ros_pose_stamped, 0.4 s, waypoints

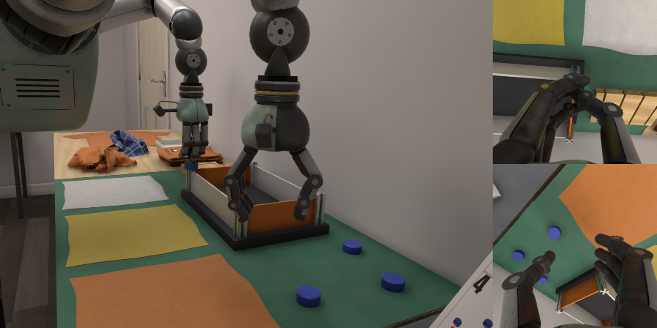R 334 -350 145, 2 0 -100, -82 58 -1, 59, tips 0 -39 145, 23 38 147, 0 38 147, -23 38 147. L 373 128 118, 1 -1 -100, 0 100 -1, 0, tips 0 1 141, 23 12 138, 0 -9 147, -23 12 138. Base. Camera 65 -795 330, 44 87 -23, 90 -44 4
right_pose: {position: {x: 0.3336, y: -0.3503, z: 0.1453}, orientation: {x: -0.460, y: 0.888, z: -0.004, w: 0.006}}
right_gripper: {position: 0.0589}
right_thumb: {thumb_x: 0.0000, thumb_y: -0.0388, thumb_z: 0.1452}
right_index: {index_x: 0.0230, index_y: 0.0377, index_z: 0.1468}
right_middle: {middle_x: 0.0000, middle_y: 0.0377, middle_z: 0.1466}
right_ring: {ring_x: -0.0230, ring_y: 0.0377, ring_z: 0.1468}
left_pose: {position: {x: 0.3734, y: 0.1283, z: 0.1181}, orientation: {x: -0.002, y: 1.000, z: -0.003, w: 0.004}}
left_gripper: {position: 0.0000}
left_thumb: {thumb_x: 0.0000, thumb_y: 0.0011, thumb_z: 0.1415}
left_index: {index_x: 0.0230, index_y: 0.0117, index_z: 0.1384}
left_middle: {middle_x: 0.0000, middle_y: -0.0089, middle_z: 0.1471}
left_ring: {ring_x: -0.0230, ring_y: 0.0118, ring_z: 0.1383}
base: {forward: 0.0000, left: 0.0000, turn_left: 0.000}

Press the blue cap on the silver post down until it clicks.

right_pose: {position: {x: 0.3340, y: -0.3502, z: 0.1454}, orientation: {x: -0.460, y: 0.888, z: -0.004, w: 0.006}}
right_gripper: {position: 0.0590}
right_index: {index_x: 0.0230, index_y: 0.0380, index_z: 0.1468}
right_middle: {middle_x: 0.0000, middle_y: 0.0374, middle_z: 0.1473}
right_ring: {ring_x: -0.0230, ring_y: 0.0380, ring_z: 0.1468}
left_pose: {position: {x: 0.3726, y: 0.1286, z: 0.1084}, orientation: {x: -0.002, y: 1.000, z: -0.002, w: 0.003}}
left_gripper: {position: 0.0001}
left_thumb: {thumb_x: 0.0000, thumb_y: -0.0129, thumb_z: 0.1315}
left_index: {index_x: 0.0230, index_y: 0.0076, index_z: 0.1409}
left_middle: {middle_x: 0.0000, middle_y: 0.0082, middle_z: 0.1404}
left_ring: {ring_x: -0.0230, ring_y: 0.0073, ring_z: 0.1408}
base: {forward: 0.0000, left: -0.0003, turn_left: -0.001}
